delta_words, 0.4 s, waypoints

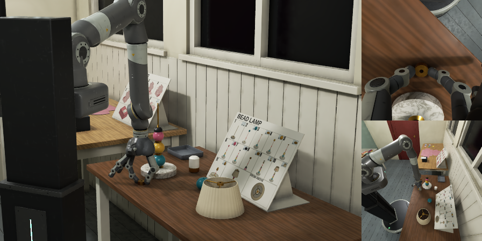R -159 725 2100, 0 100 0, -92 0 40, 25, tips 0 -26 176, 30 121 160, 0 22 178, -30 121 160. Base. Camera 749, 0 23 97, 100 0 0

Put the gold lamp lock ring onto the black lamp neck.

R up 11 tipaway 0 close 15t500509497i500488508m500485495r500488508 B500500500
